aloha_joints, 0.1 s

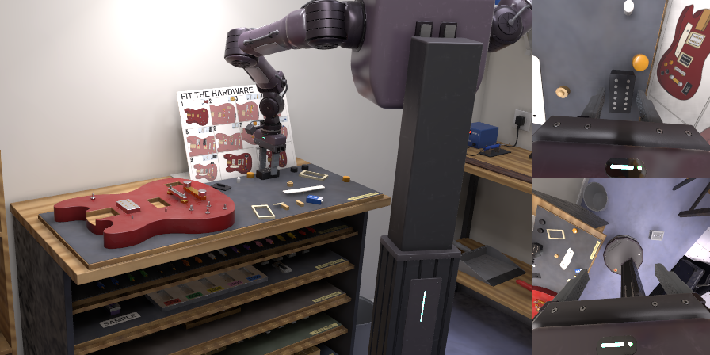R joints 158 53 -120 141 -77 44 -157, 305 -192 438, 0 1 -100, -51 -86 -1, 110. L joints 70 34 -101 67 -62 -7 57, 528 242 44, 0 0 -100, 91 42 0, 51. Torso joints 915. Base. Camera -1466 696 714, 92 -21 -32, -20 -98 5
[1.217, 0.602, -1.768, 1.161, -1.089, -0.118, 0.998, 0.47, 2.750, 0.927, -2.101, 2.458, -1.350, 0.768, -2.739, 1.00, 0.915, 0.000, 0.000, 0.000]

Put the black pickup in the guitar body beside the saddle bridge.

[1.217, 0.600, -1.768, 1.160, -1.090, -0.118, 0.998, 0.10, 2.750, 0.927, -2.101, 2.458, -1.350, 0.768, -2.739, 1.00, 0.915, 0.000, 0.000, 0.000]
